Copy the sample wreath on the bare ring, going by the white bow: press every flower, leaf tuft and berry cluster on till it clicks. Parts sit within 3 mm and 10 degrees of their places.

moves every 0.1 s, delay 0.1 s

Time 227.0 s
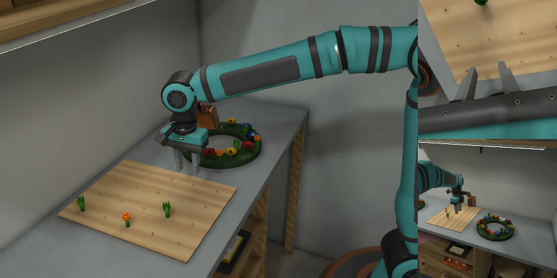C531 R476653458500600501407500538038

R467514451499496501500
R475512462
R484508475
R492504487
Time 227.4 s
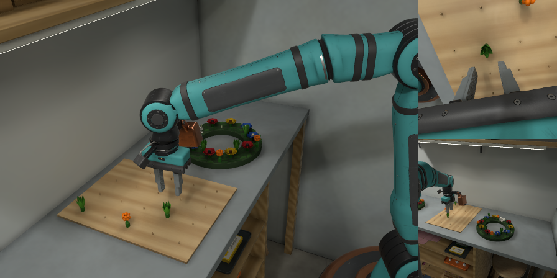C531 R468657444500600500406500534038

R497501494
hold
hold
hold
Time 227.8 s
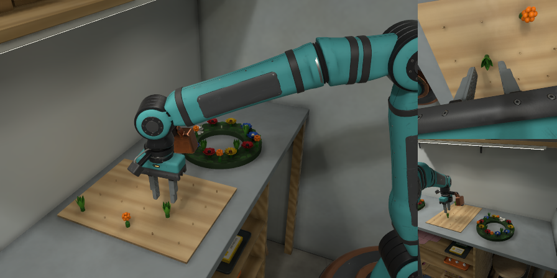C531 R466658440500600500406500534038

hold
R502503500
R502509500
R502515500
R502518500
R501517500
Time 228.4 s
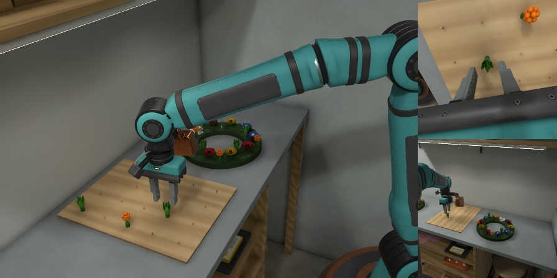C531 R466661440500600500406500534038

R501512500
R501507500
hold
hold
